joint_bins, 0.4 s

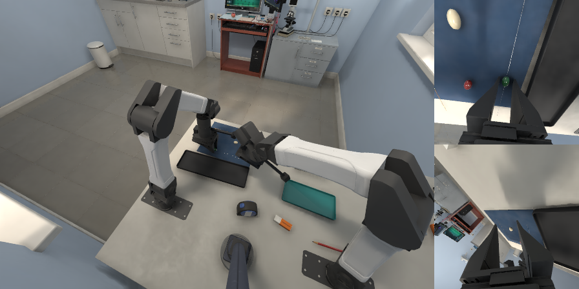R joints 61 17 101 33 117 -24, 340 16 86, 61 16 -78, -79 25 -56, 39. L joints 6 12 117 52 90 95, 359 226 15, -1 -1 -100, -100 1 1, 27. Camera -89 29 641, 59 24 -77, 38 -93 0

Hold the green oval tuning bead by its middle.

128 128 128 128 128 128 133 128 128 128 126 128 128 33
